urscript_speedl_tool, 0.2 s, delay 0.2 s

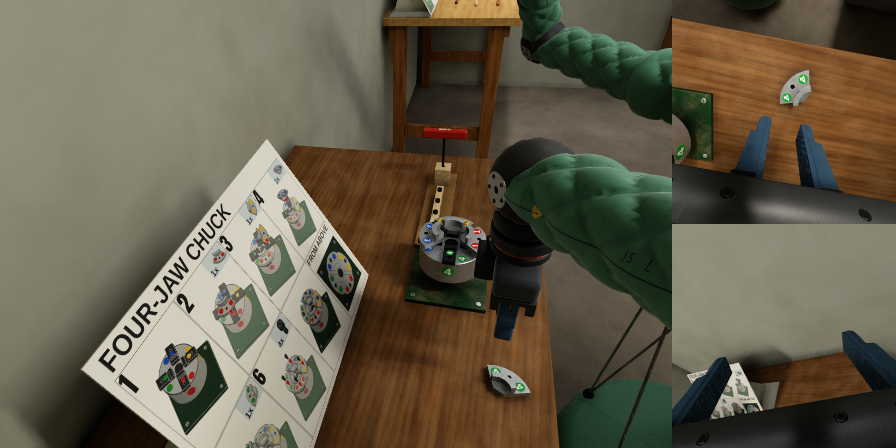R 175 107 996, -94 29 -15, -3 37 93, 110. L 178 478 397, 0 100 1, -33 1 -95, 26. Camera 1416, -5 61 79, 100 8 0

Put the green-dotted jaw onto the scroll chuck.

speedl(in_tool([0.001, 0.002, 0.004, 0.00, 0.00, 0.00]), a=5) # right
rq_move(0) # right
speedl(in_tool([0.007, 0.013, 0.094, -0.03, -0.01, 0.70]), a=5) # left
rq_move(194) # left
